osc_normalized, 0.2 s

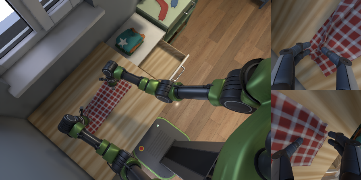R 630 -116 793, 23 -29 -93, 57 -73 37, 67, tips 0 -44 145, 12 41 146, -12 41 147. L 611 224 830, 37 0 -93, -74 -60 -30, 29, tips 0 24 146, 12 -22 147, -12 -23 147. Base. Camera 285 133 1918, 15 -24 -96, -79 -61 3

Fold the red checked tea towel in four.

[0.000, 0.000, 0.000, -0.003, 0.003, -0.002, -0.16, 0.000, 0.008, 0.008, 0.000, 0.000, 0.000, 0.000, 0.000, 0.000, -0.031, 0.030, -0.011, -0.004, 0.028, 0.028, 0.77, 0.000, -0.047, -0.025, 0.000, 0.033, -0.012, 0.000, 0.028, -0.018, 0.000, 0.000, 0.000]
